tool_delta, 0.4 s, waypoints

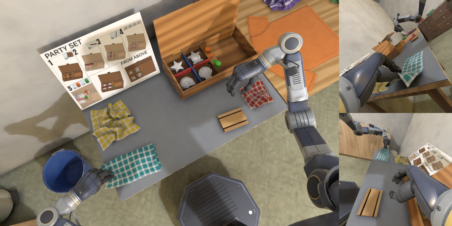R 257 763 343, -14 92 -37, -97 -20 -14, 29, tips 15 24 124, 23 69 125, 7 69 125, -10 40 66, -21 39 59. L -255 885 34, 39 81 45, -60 59 -54, 0, tips 15 -39 126, 26 -49 125, 8 -51 127, -10 -41 57, -22 -41 52. Base. Camera 946, -1 95 32, 100 1 0

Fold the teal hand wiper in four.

R500500500500500500501t500500500i500500500m500500500r500500500l500500500 L505443476489495504501t502477492i495509497m498511495r500498499l500499499 B500500500
